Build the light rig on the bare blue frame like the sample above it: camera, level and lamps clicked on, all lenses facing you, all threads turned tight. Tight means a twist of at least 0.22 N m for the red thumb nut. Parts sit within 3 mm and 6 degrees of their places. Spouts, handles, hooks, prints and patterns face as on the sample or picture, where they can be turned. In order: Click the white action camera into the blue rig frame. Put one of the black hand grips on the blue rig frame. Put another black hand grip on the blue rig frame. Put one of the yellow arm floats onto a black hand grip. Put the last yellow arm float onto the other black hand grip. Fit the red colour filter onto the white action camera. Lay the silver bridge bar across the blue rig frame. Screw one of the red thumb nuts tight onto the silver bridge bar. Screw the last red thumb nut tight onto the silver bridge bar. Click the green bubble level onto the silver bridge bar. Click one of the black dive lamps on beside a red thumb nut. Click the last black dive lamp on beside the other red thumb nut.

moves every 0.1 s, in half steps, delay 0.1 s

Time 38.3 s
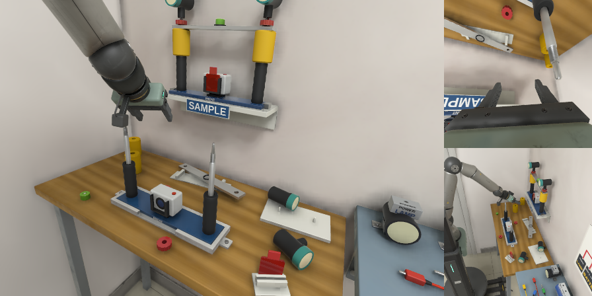C522 R452543407509567573400506507072e431444299

R424502567499496502500
R426512569498494503500
R431524571498494503500
R446544569498494503500
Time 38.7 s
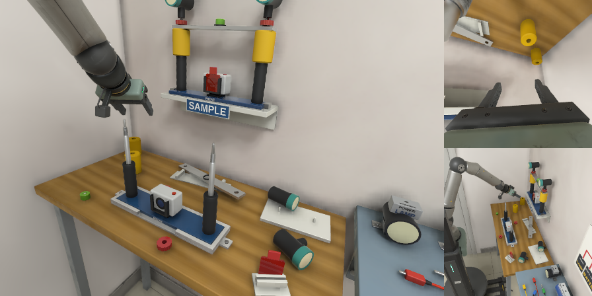C522 R435546422505569572400504503072e427450311

R454562565498494503500
R468572564498494503500
R472576562496494502500
R475578561495494503500
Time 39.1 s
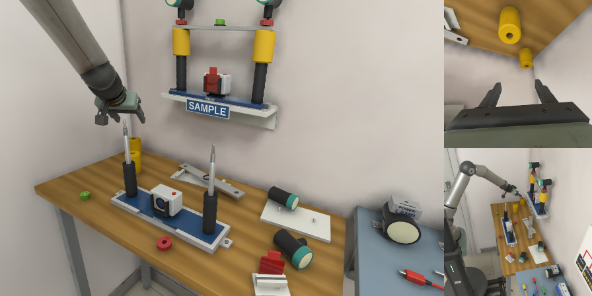C522 R426560437501571570400502498072e427463327

R476574560498494503500
R480562548499496502500
R483544535499496502500
R494522518
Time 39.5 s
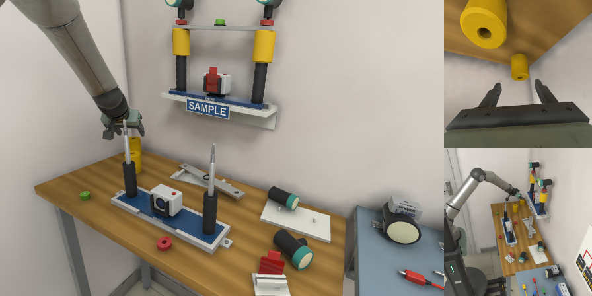C522 R420575449497573568400501495072e429477339

hold
hold
R500500500
hold
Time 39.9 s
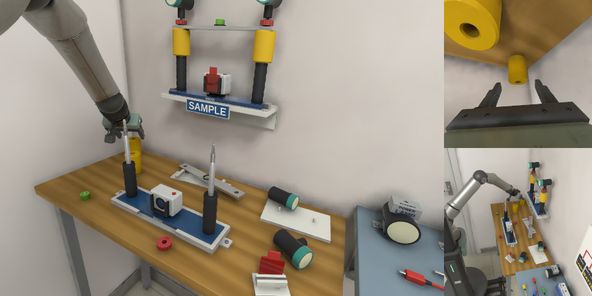C522 R420576451496573568400500494072e429478339

hold
R500518510
R498536522
R497544526
R497540526
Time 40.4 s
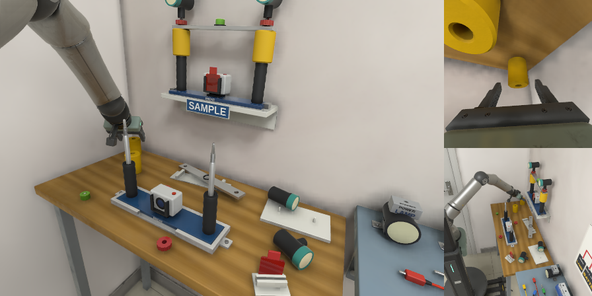C522 R420582454496573568400500494072e429484343

R499536524
R500530520
R500516510
hold
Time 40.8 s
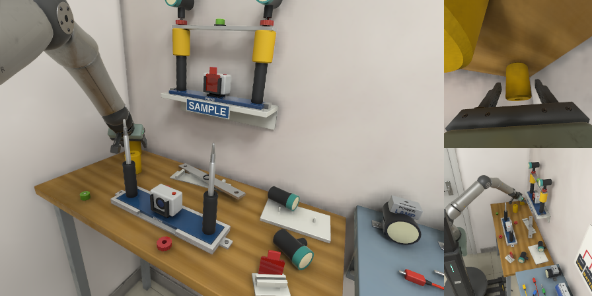C522 R419589458496573568400500494072e429491347

R500500500
R500500500500500500472
hold
hold
